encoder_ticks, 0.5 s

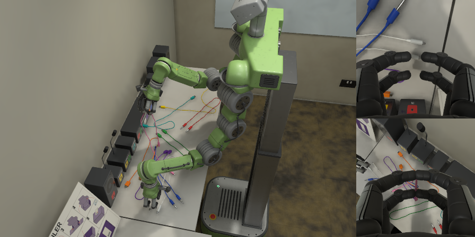R joints -36 -2 83 46 145 118 -130, 521 154 1194, 36 37 -85, 64 -77 -7, 0, tips 18 -4 131, 18 5 131, -18 7 131, -18 -7 131. L joints 41 1 28 80 126 140 -4, 397 471 923, 0 0 -100, -1 100 0, 14, tips 18 15 131, 18 -15 130, -18 -15 131, -18 15 131. Torso joints 824. Base. Camera 42 1211 2249, 20 -69 -70, -97 -24 -4
1634,2028,2997,2568,3698,3393,567,0,18,-4,131,18,5,131,-18,7,131,-18,-7,131,2514,2061,2365,2956,3487,3638,1999,14,18,15,131,18,-15,130,-18,-15,131,-18,15,131,824,0,0,2048

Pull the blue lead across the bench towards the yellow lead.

1646,2112,3029,2547,3649,3516,459,0,18,13,117,18,-21,109,-18,-18,111,-18,19,111,2514,2059,2372,2956,3480,3648,1991,15,18,16,131,18,-15,130,-18,-15,131,-18,16,130,821,0,0,2048
